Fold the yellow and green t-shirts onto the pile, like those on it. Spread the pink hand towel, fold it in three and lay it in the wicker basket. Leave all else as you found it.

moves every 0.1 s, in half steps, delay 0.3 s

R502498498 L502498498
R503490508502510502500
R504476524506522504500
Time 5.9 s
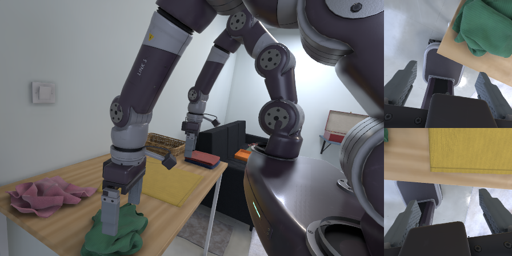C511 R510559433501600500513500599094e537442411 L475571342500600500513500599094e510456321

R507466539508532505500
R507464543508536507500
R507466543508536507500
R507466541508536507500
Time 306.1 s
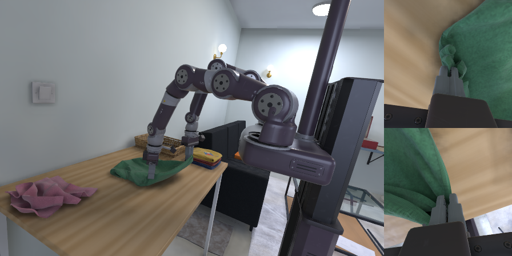C511 R513592493509600496561498579007e530468488 L470603450500600500488500599004e500486429

R564556473493502487500 L544504479496500496500
R541534483495500492500 L527502488
L510500495498500498500
hold
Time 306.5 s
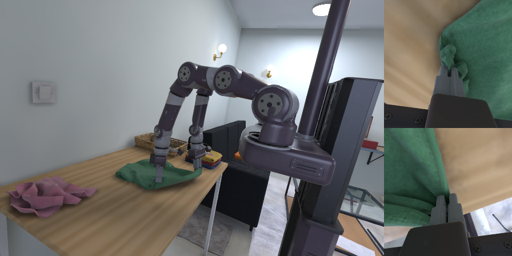C511 R529607486521597491561494579007e526484488 L481604445504600496488505599004e502483430

hold
hold
hold
L504498498
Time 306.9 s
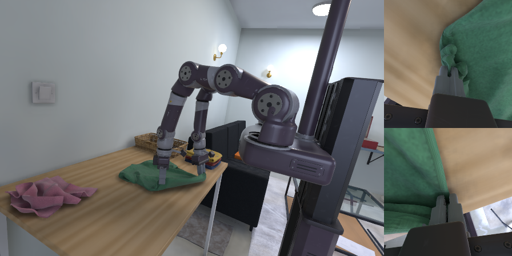C511 R533610484524597489561494579007e526485488 L483605444505600495488506599004e502483430

R500496500
hold
hold
hold
hold
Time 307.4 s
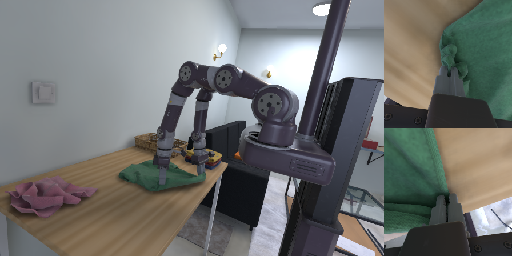C511 R532610485523597489561494579007e526485488 L483605444505600495488506599004e502483431

hold
hold
R502500498500500500538
hold
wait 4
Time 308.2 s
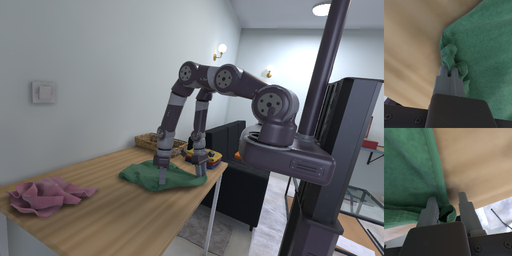C511 R532610485524597489561494579045e526485488 L483605444505600495488506599004e502483430

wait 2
R502474500502498502500
R504452504502496506500
R504440504501494508500
R502440506501492508500
R485436513501488510500
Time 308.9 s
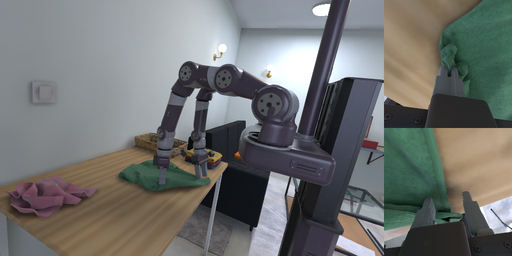C511 R532607485523597490560495580045e527480488 L483605444505600495488506599004e502483431

R468430520503484512500
R458428523505480512500
R456428525505480512500
R456426525505480512500
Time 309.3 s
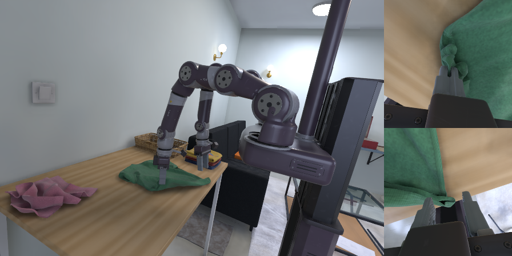C511 R530594487516598492555498584045e532466488 L483605444505600495488506599004e502483431

R454428525505482512500
R450438524503486510500
R444450524502490506500
R442456524502492504500
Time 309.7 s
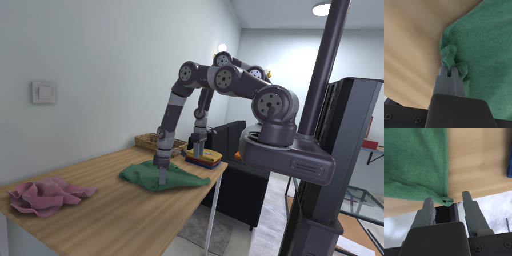C511 R521579493507600497542500591045e538454487 L483605444505600495488506599004e502483431

R442456524502492504500
R442454524502492504500
R446458522502492504500
R467472514
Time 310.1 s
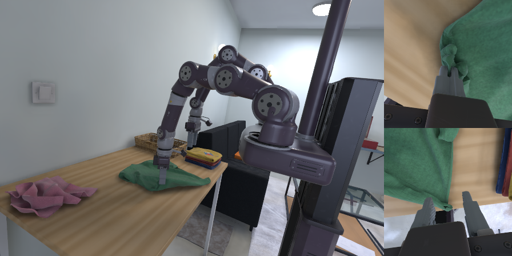C511 R511570497503600499536500593045e540450487 L483605444505600495488506599004e502483430

R490490503502498502500
hold
hold
R502498498
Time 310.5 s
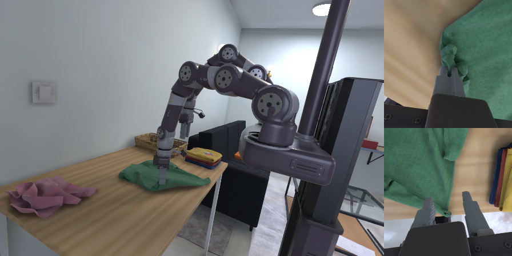C511 R500562502501600500531500595045e541449487 L483605444505600495488506599004e502483431

hold
R486510493500498502500
R461534483501494508500
R440554476503490512500 L500498498
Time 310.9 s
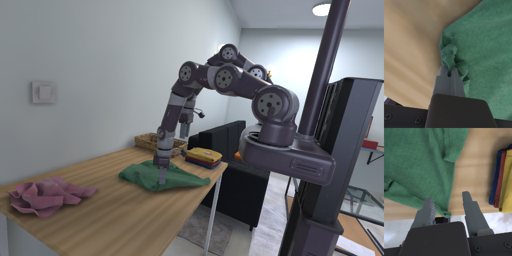C511 R500562502500600500531500595045e541449487 L483605444505600495488506599004e502483430

R432560473503490514500 L500498498
R432558473503490514500
R434556473503490516500
R434556473503490516500
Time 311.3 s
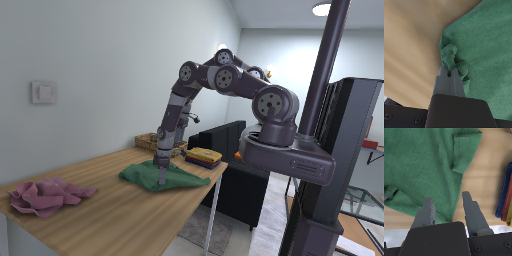C511 R489571498494600501525500597045e534458485 L483605444505600495488506599004e502483430

R434558471503488516500
R432558473503488514500
R432558473503490514500
R438560473503492514500
